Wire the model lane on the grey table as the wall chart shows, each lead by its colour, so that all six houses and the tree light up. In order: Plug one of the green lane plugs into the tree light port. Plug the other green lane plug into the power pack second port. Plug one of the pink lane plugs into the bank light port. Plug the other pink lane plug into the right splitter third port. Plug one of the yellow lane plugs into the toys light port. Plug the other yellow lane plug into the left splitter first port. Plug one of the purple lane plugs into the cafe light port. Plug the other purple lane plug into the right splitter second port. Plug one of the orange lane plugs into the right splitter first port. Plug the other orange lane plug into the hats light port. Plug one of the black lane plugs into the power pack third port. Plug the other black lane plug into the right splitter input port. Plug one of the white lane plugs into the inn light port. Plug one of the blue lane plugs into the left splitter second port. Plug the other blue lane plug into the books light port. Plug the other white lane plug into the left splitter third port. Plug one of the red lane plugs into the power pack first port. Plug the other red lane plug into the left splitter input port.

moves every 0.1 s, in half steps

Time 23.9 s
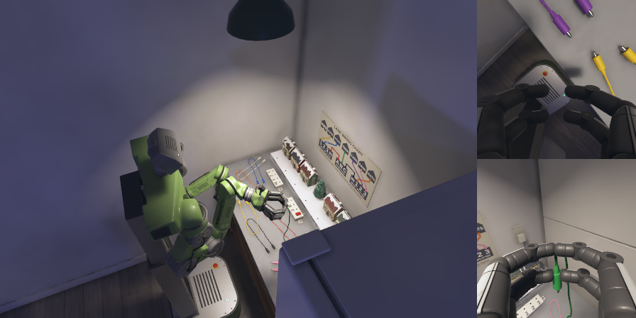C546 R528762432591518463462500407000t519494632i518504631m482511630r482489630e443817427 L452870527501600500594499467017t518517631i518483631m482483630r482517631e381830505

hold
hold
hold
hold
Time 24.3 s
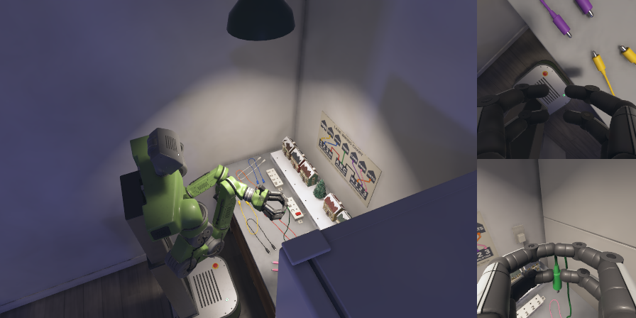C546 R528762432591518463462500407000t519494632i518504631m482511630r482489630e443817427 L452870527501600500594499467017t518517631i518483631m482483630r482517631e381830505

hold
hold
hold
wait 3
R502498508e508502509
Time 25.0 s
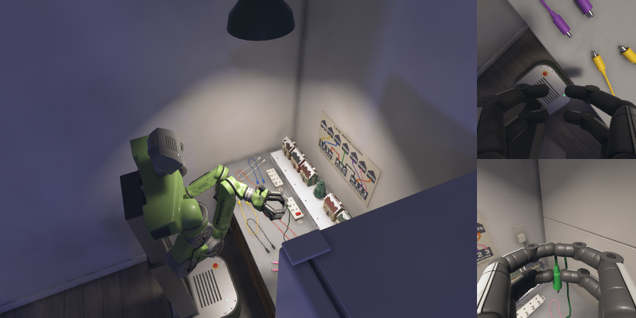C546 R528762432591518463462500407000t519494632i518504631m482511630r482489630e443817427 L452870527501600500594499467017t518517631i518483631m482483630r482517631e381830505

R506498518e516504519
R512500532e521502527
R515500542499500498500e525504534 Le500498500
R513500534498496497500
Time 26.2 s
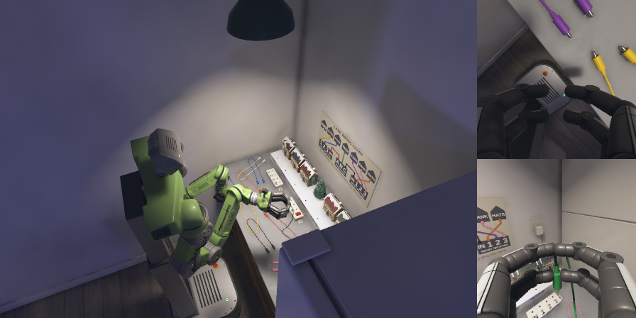C546 R535788451596508472472500404000t519494632i518504631m482511630r482489630e438834424 L452870527501600500594499467017t518517631i518483631m482483630r482517631e381830505

R515614542500484500500
R522602561501474502500
R528590579499468503500
R533578592499464503500
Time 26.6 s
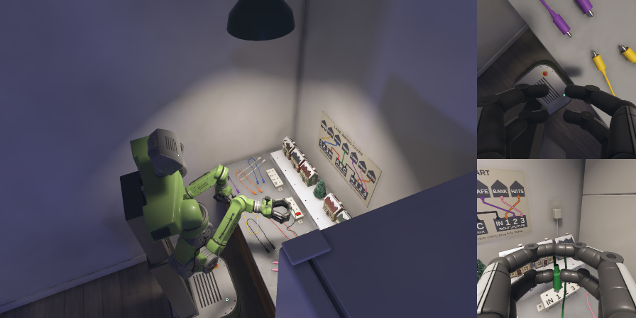C546 R540811464599509488488500401000t519494632i518504631m482511630r482489630e434840419 L452870527501600500594499467017t518517631i518483631m482483630r482517631e381830505

R537568599501462502500
R540558604502460503500
R539550607500462504500
R542546607499464505500
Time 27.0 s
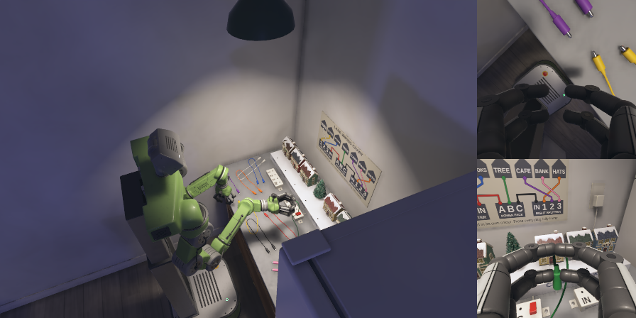C546 R548825487598511514514500401000t519494632i518504631m482511630r482489630e438842423 L452870527501600500594499467017t518517631i518483631m482483630r482517631e381830505

R545544608499466503500
R550542605500468500500
R556544599500472500500
R563548588501476495500
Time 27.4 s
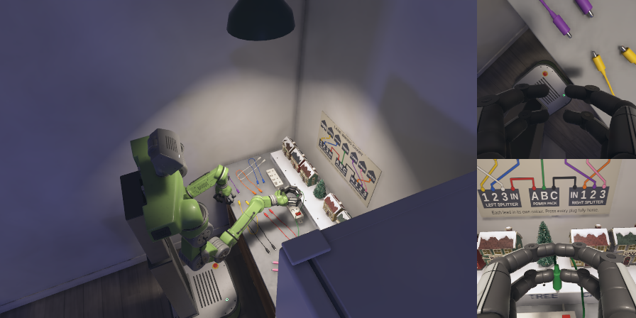C546 R559835510593512535535500406000t519494632i518504631m482511630r482489630e448841434 L452870527501600500594499467017t518517631i518483631m482483630r482517631e381830505

R564552574504482491500
R554558552506488490500
R541560530506494490500
R522550515
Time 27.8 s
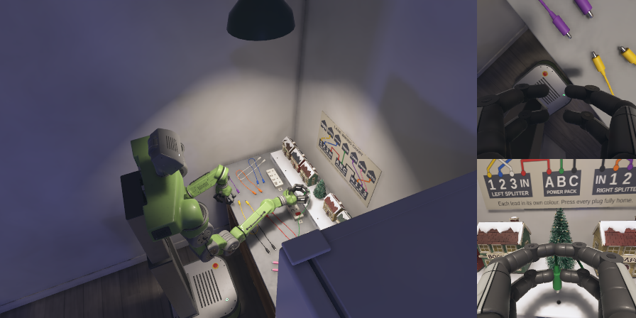C546 R571848523590505543543500410000t519494632i518504631m482511630r482489630e458843442 L452870527501600500594499467017t518517631i518483631m482483630r482517631e381830505

R509530507501498497500
R500512500
R499502498
hold
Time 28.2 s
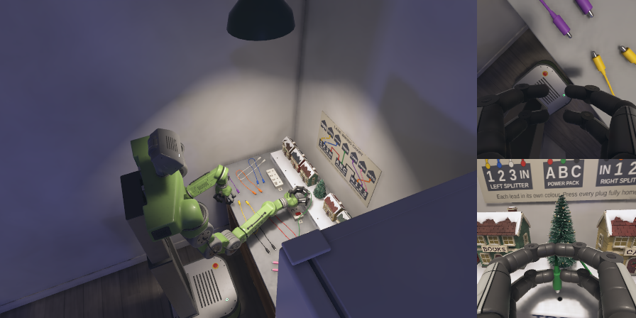C546 R572853524590504544544500410000t519494632i518504631m482511630r482489630e460844443 L452870527501600500594499467017t518517631i518483631m482483630r482517631e381830505

hold
R499498498
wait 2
R498496497
hold
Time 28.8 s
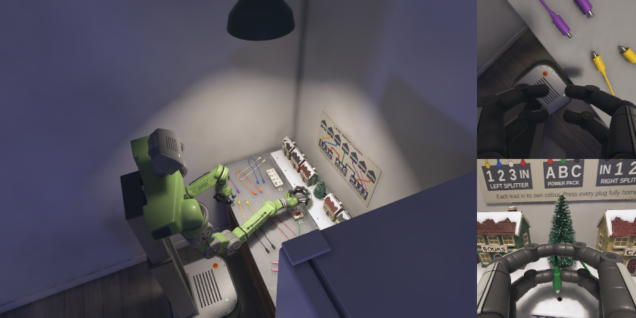C546 R572853524590504544544500410000t519494632i518504631m482511630r482489630e460844443 L452870527501600500594499467017t518517631i518483631m482483630r482517631e381830505

R501498497
hold
R499498498
hold
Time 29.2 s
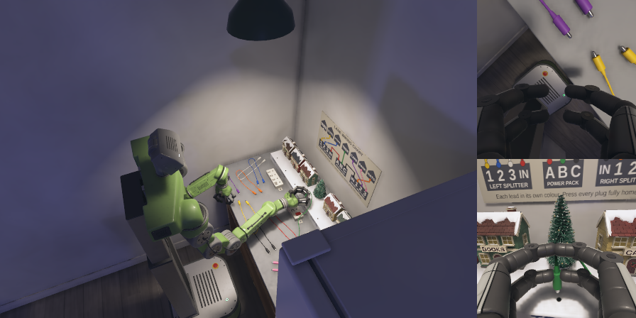C546 R572853523590504544544500410000t519494632i518504631m482511630r482489630e460844443 L452870527501600500594499467017t518517631i518483631m482483630r482517631e381830505

R500504500499500498500
R504512500
R504520500
R502520499
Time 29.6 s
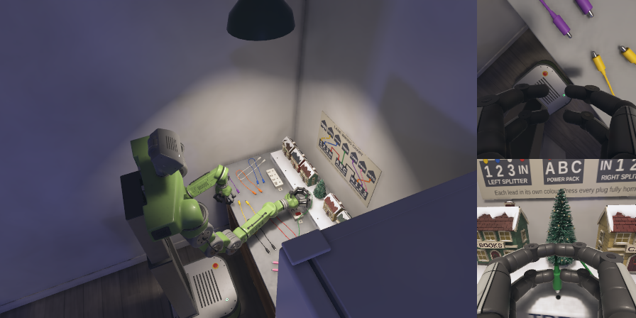C546 R573856524590503544544499410000t519494632i518504631m482511630r482489630e461844444 L452870527501600500594499467017t518517631i518483631m482483630r482517631e381830505

R499520498
R498518497
R498520497498500501500
R496528498498500504500
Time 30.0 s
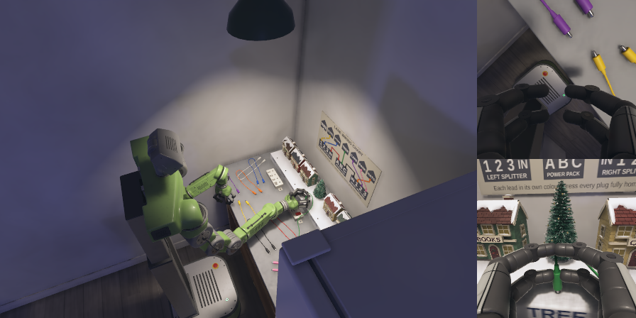C546 R573858524590503544544499410000t519494632i518504631m482511630r482489630e461845444 L452870527501600500594499467017t518517631i518483631m482483630r482517631e381830505

R495538496497500506500
R495546496495500507500
R496550493494500510500
R496548493494500510500
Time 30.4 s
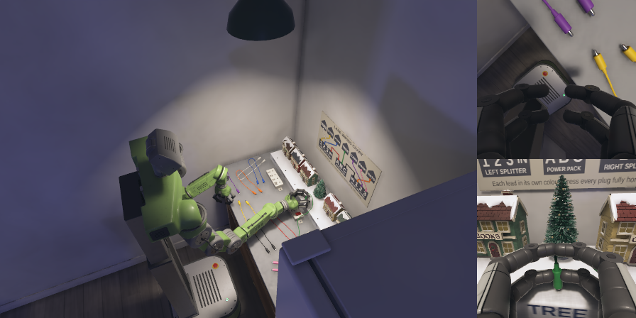C546 R573860524590507544544499410000t519494632i518504631m482511630r482490630e462844445 L451870527501600500594499467017t518517631i518483631m482483630r482517631e381830505

R496546493496500509500
hold
R498528497
R498514497
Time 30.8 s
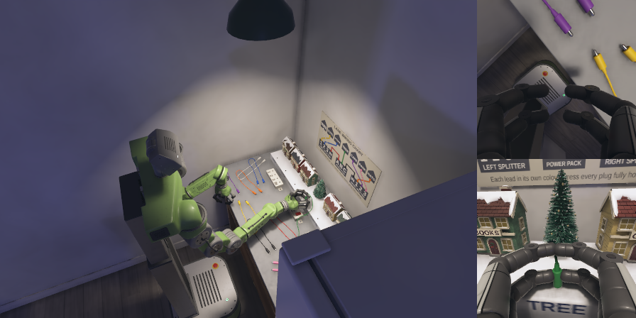C546 R573861524589509544544499410000t519494632i518504631m482511630r482490630e462844445 L451870527501600500594499467017t518517631i518483631m482483630r482517631e381831505

R498508497
hold
R496508498
hold
